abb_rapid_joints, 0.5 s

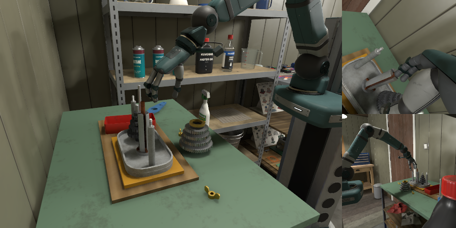R joints -17 26 93 21 -15, 665 188 996, 11 -13 -99, 88 48 4, 58, tips 16 10 125, 23 84 125, 6 84 125. Torso joints 566. Camera 716 764 1176, -11 -92 -38, -99 12 1
MoveAbsJ [-16.7,26.0,92.7,21.1,-14.8], vmax, fine, tool0;
g_MoveTo 58.1;
Set_thumb [15.6,10.5,124.8];
Set_index [23.5,83.6,125.4];
Set_middle [6.0,83.5,125.1];
Set_torso [565.5];

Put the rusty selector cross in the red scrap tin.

MoveAbsJ [-16.4,35.1,73.2,33.9,-2.4], vmax, fine, tool0;
g_MoveTo 57.8;
Set_thumb [15.4,10.2,124.8];
Set_index [23.5,83.7,125.4];
Set_middle [6.0,83.3,125.1];
